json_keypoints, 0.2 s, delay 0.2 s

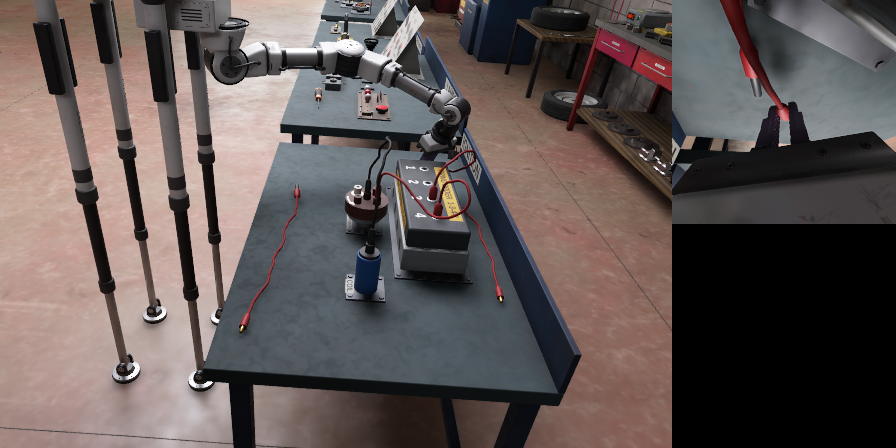R 840 38 835, -23 33 -91, -81 -58 -1, 14. Base. Camera 567 -1422 1502, 1 85 -53, 100 3 6
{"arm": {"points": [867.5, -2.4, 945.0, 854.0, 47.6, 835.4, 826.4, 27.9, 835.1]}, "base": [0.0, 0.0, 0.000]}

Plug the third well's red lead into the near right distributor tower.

{"arm": {"points": [822.4, 38.2, 1004.8, 807.6, 63.3, 888.0, 794.8, 47.9, 888.0]}, "base": [-0.1, -0.2, 0.000]}
